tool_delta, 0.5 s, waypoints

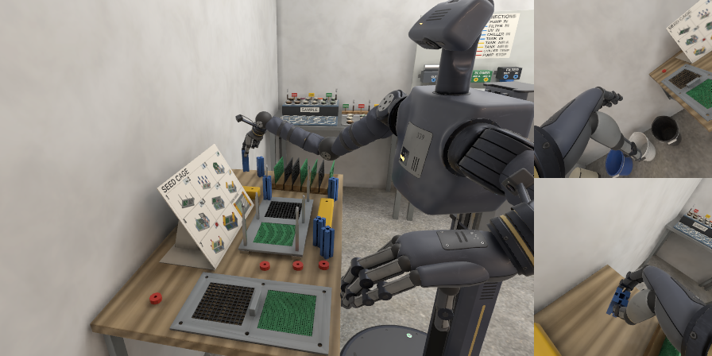R -120 502 1467, -34 94 -5, -13 0 99, 24, tips 15 27 124, 24 66 125, 6 66 125, -10 42 56, -22 41 51. L 147 305 307, -29 95 8, 93 30 -23, 96, tips 15 12 123, 21 -106 124, 4 -106 125, -13 -107 122, -28 -104 102. Base. Camera 647, -1 40 92, 100 3 0

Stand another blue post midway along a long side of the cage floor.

R507383473516500460485t502522493i499491498m500489496r500500500l501499500 L500500500 B500500500
